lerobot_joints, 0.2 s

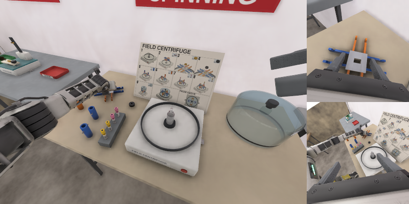R joints 35 66 26 142 -60 86 24, 271 -187 401, 45 71 -54, 77 -62 -16, 110. L joints 65 18 -73 35 -143 39 47, 731 261 22, 69 14 -71, 20 -98 0, 74. Torso joints 389. Base. Head -1 44. Camera 123 -2 486, 72 -2 -69, -2 -100 0
{"right_j1.pos": 35.5, "right_j2.pos": 66.1, "right_j3.pos": 25.6, "right_j4.pos": 142.4, "right_j5.pos": -60.0, "right_j6.pos": 86.0, "right_j7.pos": 24.1, "right_grip.pos": 100, "left_j1.pos": 65.2, "left_j2.pos": 17.6, "left_j3.pos": -72.8, "left_j4.pos": 35.3, "left_j5.pos": -143.2, "left_j6.pos": 39.3, "left_j7.pos": 46.9, "left_grip.pos": 67, "t1.pos": 388.7, "forward.pos": 0.0, "left.pos": 0.0, "turn_left.pos": 0.0, "pan.pos": -1.4, "tilt.pos": 43.5}

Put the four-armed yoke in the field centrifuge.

{"right_j1.pos": 35.5, "right_j2.pos": 66.0, "right_j3.pos": 25.6, "right_j4.pos": 142.4, "right_j5.pos": -60.0, "right_j6.pos": 86.0, "right_j7.pos": 24.1, "right_grip.pos": 100, "left_j1.pos": 65.0, "left_j2.pos": 17.2, "left_j3.pos": -72.8, "left_j4.pos": 34.6, "left_j5.pos": -143.3, "left_j6.pos": 38.8, "left_j7.pos": 46.9, "left_grip.pos": 67, "t1.pos": 388.7, "forward.pos": -0.1, "left.pos": 0.0, "turn_left.pos": 0.0, "pan.pos": -1.3, "tilt.pos": 43.4}
